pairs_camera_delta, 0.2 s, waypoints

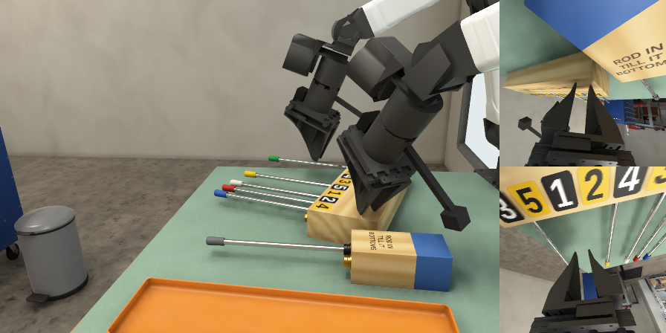R 144 -25 848, -30 81 50, -50 31 -81, 20. L 181 61 610, -19 57 80, -92 17 -34, 22. Camera 331, -5 -94 -33

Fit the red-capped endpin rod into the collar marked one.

R: position x=-19 y=+16 z=-37 rotation rx=+0.0 ry=+0.1 rz=-0.2 | L: position x=+0 y=+0 z=+0 grip=+1
